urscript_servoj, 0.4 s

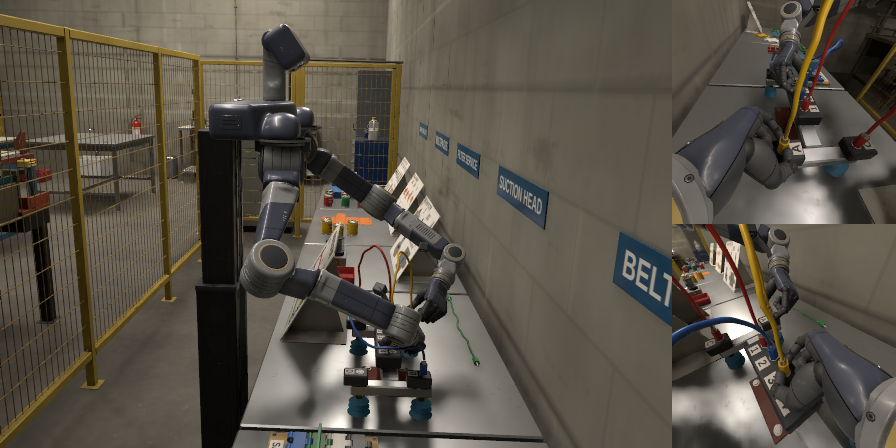R joints 85 54 -110 74 119 -67 -51, 351 -234 960, -42 54 -73, 77 64 3, 4, tips 22 33 106, 18 60 107, 6 45 62, -10 43 56, -22 42 51. L joints 2 56 -85 32 126 -74 -55, 411 -72 958, -68 -14 -72, -17 99 -3, 4, tips 22 -33 106, 18 -59 107, 7 -45 62, -10 -43 56, -22 -42 51. Torso joints 770. Base. Camera 253 -1520 1569, -3 97 -23, 100 4 2
servoj([1.4876, 0.9353, -1.9223, 1.2847, 2.0716, -1.1630, -0.8822]) # right
rq_move(244) # right
set_thumb([0.022, 0.033, 0.106]) # right
set_index([0.018, 0.060, 0.107]) # right
set_middle([0.006, 0.045, 0.062]) # right
set_ring([-0.010, 0.043, 0.056]) # right
set_little([-0.022, 0.042, 0.051]) # right
servoj([0.0384, 0.9697, -1.4848, 0.5661, 2.1921, -1.2920, -0.9528]) # left
rq_move(243) # left
set_thumb([0.022, -0.033, 0.106]) # left
set_index([0.018, -0.059, 0.107]) # left
set_middle([0.007, -0.045, 0.062]) # left
set_ring([-0.010, -0.043, 0.056]) # left
set_little([-0.022, -0.042, 0.051]) # left
set_torso([0.770])
set_base([0.000, 0.000, 0.0000])

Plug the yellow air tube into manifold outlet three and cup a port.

servoj([1.4890, 0.9316, -1.9252, 1.2798, 2.0725, -1.1669, -0.8855]) # right
rq_move(206) # right
set_thumb([0.019, 0.024, 0.107]) # right
set_index([0.016, 0.072, 0.108]) # right
set_middle([0.006, 0.044, 0.068]) # right
set_ring([-0.010, 0.042, 0.059]) # right
set_little([-0.021, 0.040, 0.053]) # right
servoj([0.0409, 0.9657, -1.4876, 0.5677, 2.1898, -1.2893, -0.9519]) # left
rq_move(208) # left
set_thumb([0.019, -0.024, 0.107]) # left
set_index([0.017, -0.070, 0.107]) # left
set_middle([0.007, -0.043, 0.068]) # left
set_ring([-0.010, -0.042, 0.059]) # left
set_little([-0.022, -0.041, 0.054]) # left
set_base([0.000, 0.000, 0.0003])
